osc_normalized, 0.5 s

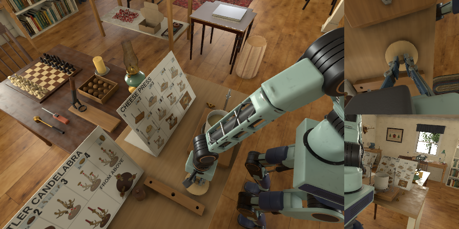R 420 244 44, 1 1 -100, -100 1 -1, 17. Base. Camera 392 502 833, 26 -53 -80, -92 -39 -3

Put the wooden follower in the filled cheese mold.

[-0.002, -0.004, 0.532, 0.000, 0.000, 0.000, 0.87, 0.000, 0.000, 0.000]
